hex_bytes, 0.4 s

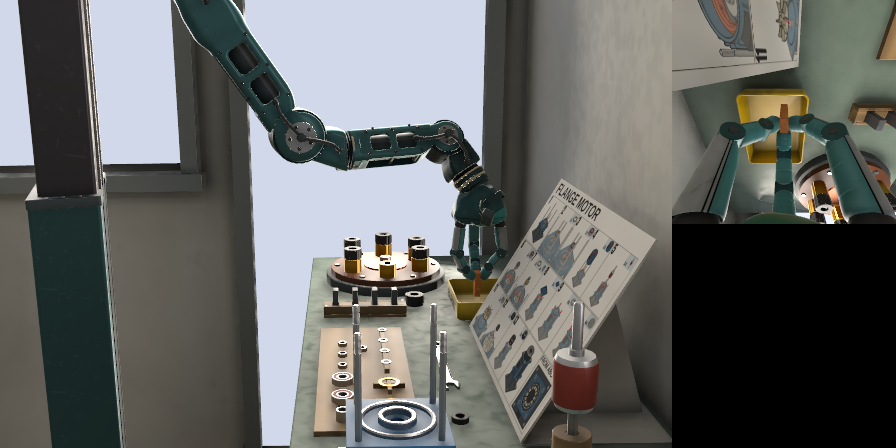R 248 419 1410, 0 100 0, -86 0 50, 6, tips 0 -13 152, 11 6 152, -7 4 150. Camera 505, 0 23 97, 100 2 0

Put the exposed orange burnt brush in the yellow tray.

8267E5962800800800FFF8007ED80580F80E8037DD812813
